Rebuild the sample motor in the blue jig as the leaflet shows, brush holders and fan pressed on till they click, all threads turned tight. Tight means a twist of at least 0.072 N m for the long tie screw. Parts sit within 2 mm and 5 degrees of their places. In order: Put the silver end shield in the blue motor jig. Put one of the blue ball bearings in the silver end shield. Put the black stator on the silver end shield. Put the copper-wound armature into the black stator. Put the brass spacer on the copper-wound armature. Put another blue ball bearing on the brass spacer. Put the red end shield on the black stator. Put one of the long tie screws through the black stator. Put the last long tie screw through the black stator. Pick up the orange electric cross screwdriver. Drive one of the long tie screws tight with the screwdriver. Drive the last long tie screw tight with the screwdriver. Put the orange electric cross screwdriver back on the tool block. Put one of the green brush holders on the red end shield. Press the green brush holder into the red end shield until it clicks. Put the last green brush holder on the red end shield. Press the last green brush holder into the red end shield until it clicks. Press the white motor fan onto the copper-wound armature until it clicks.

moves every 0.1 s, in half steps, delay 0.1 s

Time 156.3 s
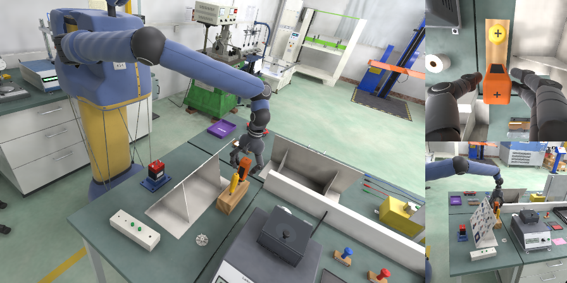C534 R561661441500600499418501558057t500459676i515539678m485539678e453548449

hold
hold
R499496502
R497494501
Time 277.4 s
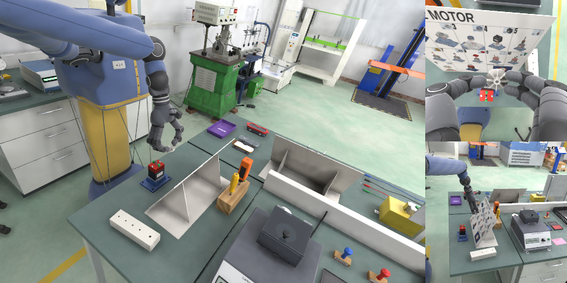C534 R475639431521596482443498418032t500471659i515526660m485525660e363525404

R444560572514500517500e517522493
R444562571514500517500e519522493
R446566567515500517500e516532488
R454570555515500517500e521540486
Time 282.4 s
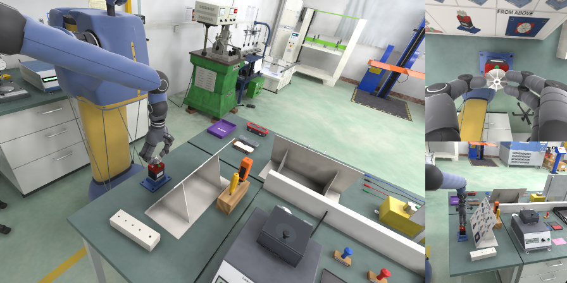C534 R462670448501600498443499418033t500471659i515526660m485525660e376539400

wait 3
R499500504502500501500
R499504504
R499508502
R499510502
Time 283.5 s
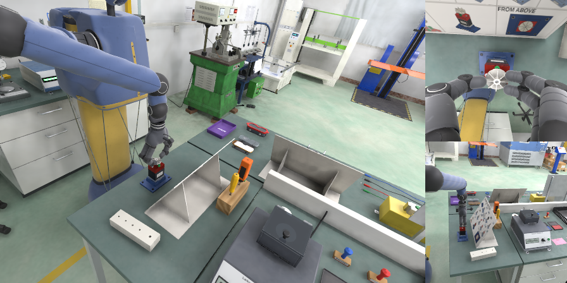C534 R462672448500600499443499418033t500471659i515526660m485525660e376541400

Ri500490496m500493498
hold
hold
R499502504
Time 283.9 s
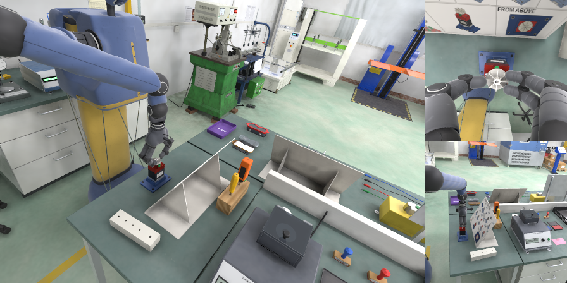C534 R462672447500600499443499418033t500471659i515526660m485525661e376541400

R499506502
R499508502
R499512502
R499514504
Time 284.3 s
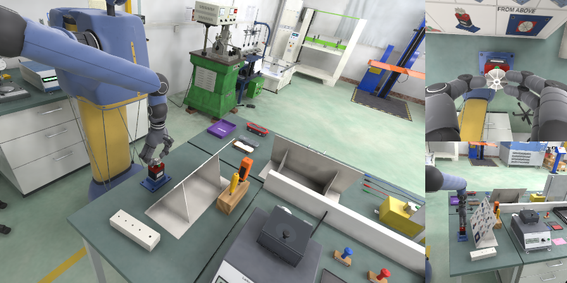C534 R462672447500600499443499418033t500470659i515525659m485525660e376541400

R497516503i500491498m500492497
hold
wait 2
R497506503
R497498503
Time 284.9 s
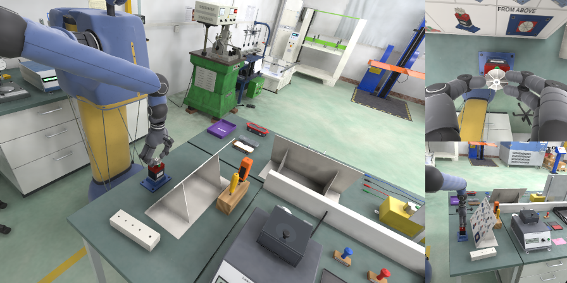C534 R462672447501600499443499418033t500470658i515525659m485525660e376542400

R499498504
hold
hold
Rt500508497i500494498m500494497
R499502504t500503499i500498499m500498499
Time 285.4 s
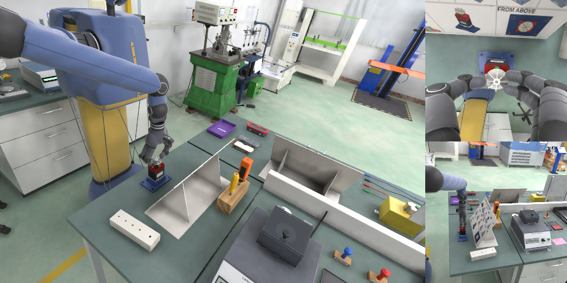C534 R462672447501600499443499418033t500470659i515525660m485525660e376541400

Rt500499500i500501500m500501500
Rt500498500i500502500m500502500
Rt500496500i500504500m500504500
Rt500495500i500505500m500505500
Rt500494500i500507500m500507500
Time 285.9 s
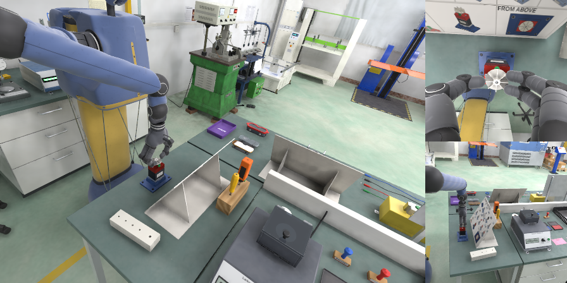C534 R462673447500600499443500418040t500467659i515529660m485528660e376542400

Rt500497500
R499488504t500496505i500510510m500510509
R499474502t500492514i500511517m500511516
R494450505494500492500t500488517i500509514m500509514
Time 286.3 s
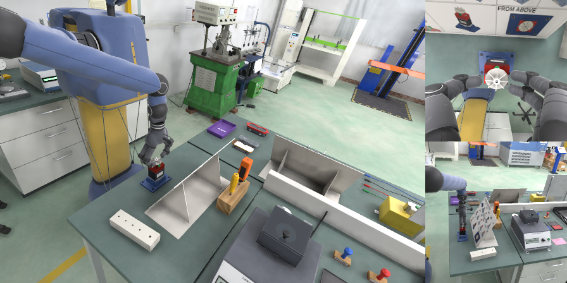C534 R462671447500600499443500418058t500460665i515541669m485540669e375541400

R486422512486500479500i500504507m500505507e441460502
R473400519478500470500t500496505i500505504m500505504
R465388525473500464500t500498501i500504502m500504502
R467400525477500468500t500500499
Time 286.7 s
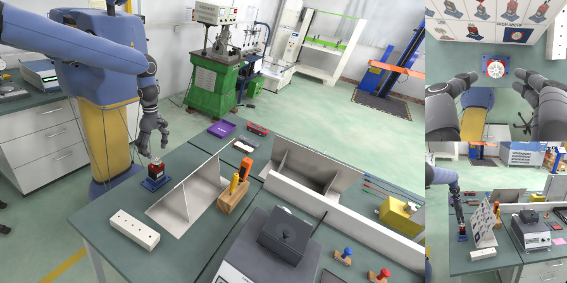C534 R457652450520597485443499418075t500451677i515548678m485548678e361531401

R474422521481500473500t500499500e439468506
R483452514488500484500e460480506
R494478506494500492500e479494502
hold
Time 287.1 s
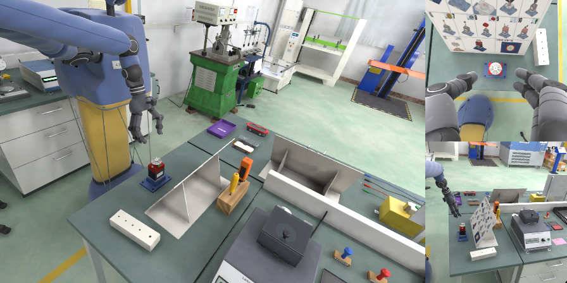C534 R454640453534591477443500418076t500450677i515548678m485548678e353525403

hold
hold
hold
hold
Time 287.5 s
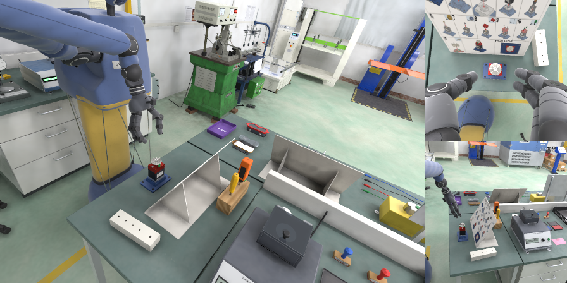C534 R454640452533591477443500418076t500450677i515548678m485548678e353525403

hold
hold
hold
hold
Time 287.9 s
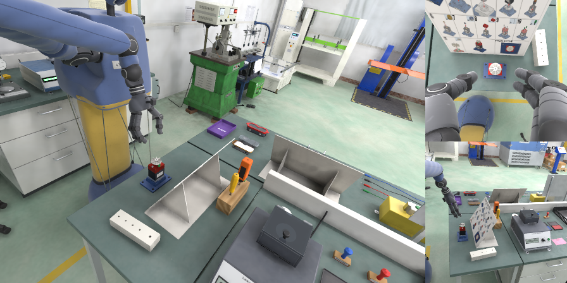C534 R454640452533591477443500418076t500450677i515548678m485548678e353525403

hold
hold
hold
hold
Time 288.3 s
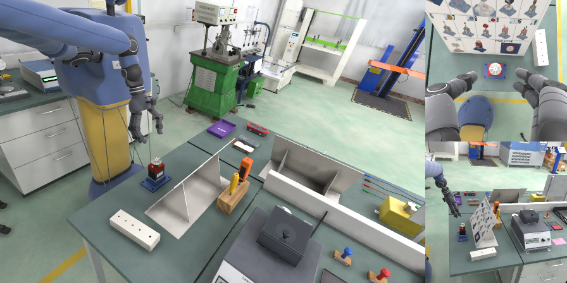C534 R454640452533591477443500418076t500450677i515548678m485548678e353525403

done
